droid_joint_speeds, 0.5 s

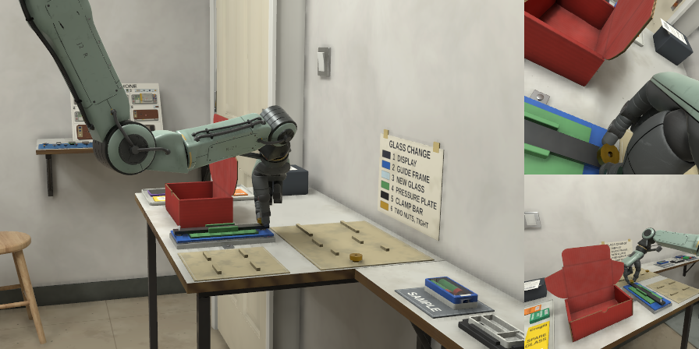R joints -14 17 83 32 -83 -61, 570 243 889, -2 -1 -100, 25 97 -1, 7, tips 12 37 147, 24 73 150, 8 54 76, -13 51 67. Torso joints 761. Camera 91 -1307 1288, 29 94 -18, 96 -29 1

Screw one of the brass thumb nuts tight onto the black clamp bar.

[-0.13, -0.22, 0.30, -0.42, 0.37, 0.93, 1.00, 0.007, 0.003, -0.002, -0.003, 0.004, 0.001, 0.000, 0.000, 0.000, 0.000, 0.003, -0.001, 0.000]
